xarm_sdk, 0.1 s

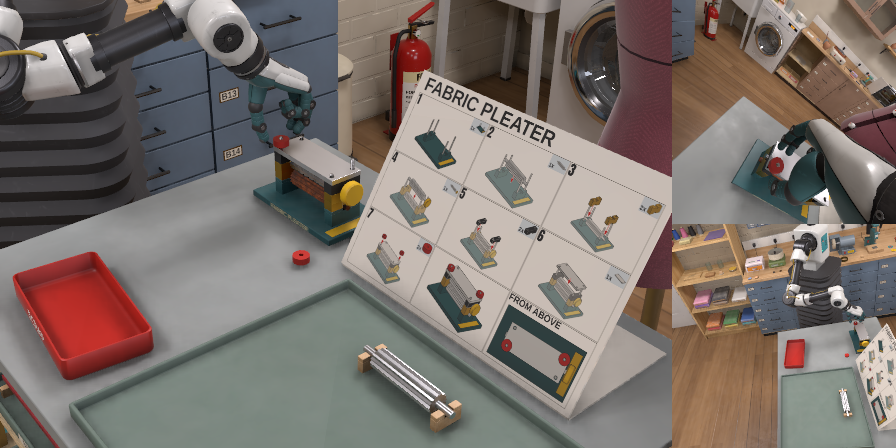R 422 -334 126, 0 0 -100, 82 58 0, 42, tips 15 18 124, 24 75 125, 6 75 125, -10 40 66, -22 39 59. Base. Camera 429 -1702 786, 5 85 -52, 100 -6 0
arm.set_servo_cartesian([422.4, -334.0, 125.8, 179.9, -0.1, 125.2])
arm.set_gripper_position(368)
arm.move_thumb(15.3, 18.5, 124.0)
arm.move_index(23.9, 75.0, 125.1)
arm.move_middle(5.8, 75.0, 124.8)
arm.move_ring(-9.7, 40.5, 66.0)
arm.move_little(-21.6, 38.8, 59.3)
base.move(0.0, 0.0, 0.0)

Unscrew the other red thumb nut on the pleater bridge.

arm.set_servo_cartesian([422.5, -334.3, 117.3, 179.9, -0.1, 125.3])
arm.set_gripper_position(370)
arm.move_thumb(15.4, 18.3, 124.0)
arm.move_ring(-9.8, 40.6, 65.5)
arm.move_little(-21.4, 38.8, 59.2)
base.move(0.1, 0.1, 0.0)
